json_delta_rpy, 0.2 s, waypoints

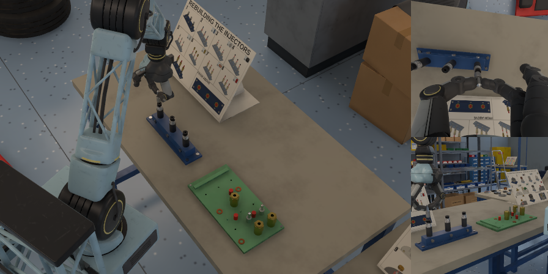R 615 245 149, 0 5 -100, 29 96 5, 5, tips 0 -16 157, 30 95 176, 0 12 160, -30 95 176. Camera -392 -682 1434, 54 39 -74, 58 -81 0

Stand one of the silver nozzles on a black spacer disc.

{"arm": {"position": {"x": 0.1, "y": 0.3, "z": -1.2}, "rotation": {"roll": 0.7, "pitch": -0.1, "yaw": 0.0}, "grip": 0.00, "thumb": {"thumb_x": 0.0, "thumb_y": 3.2, "thumb_z": -1.6}, "index": {"index_x": 0.0, "index_y": -0.2, "index_z": 0.1}, "middle": {"middle_x": 0.0, "middle_y": -4.7, "middle_z": -2.2}}}
